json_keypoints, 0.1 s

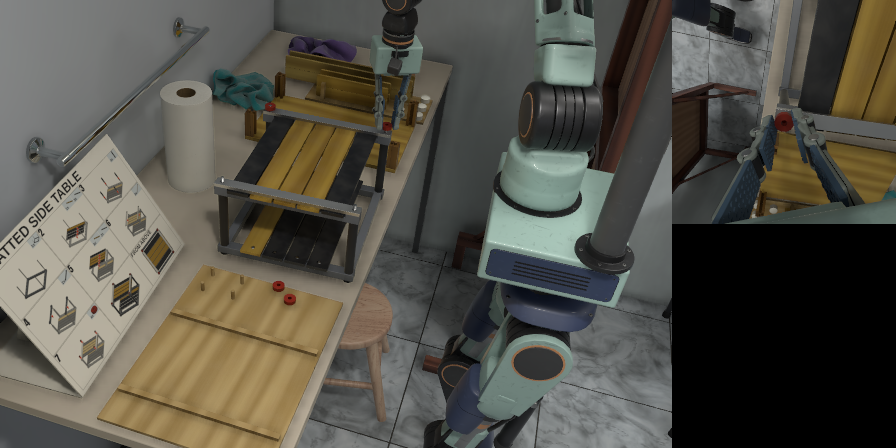R 347 -296 216, 0 0 -100, 91 42 0, 23. Camera 135 1094 1049, 17 -76 -63, -96 -27 7
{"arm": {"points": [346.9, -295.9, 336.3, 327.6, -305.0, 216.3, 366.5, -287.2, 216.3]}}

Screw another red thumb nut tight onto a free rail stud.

{"arm": {"points": [346.6, -295.9, 336.2, 329.5, -304.4, 216.2, 364.2, -288.5, 216.2]}}
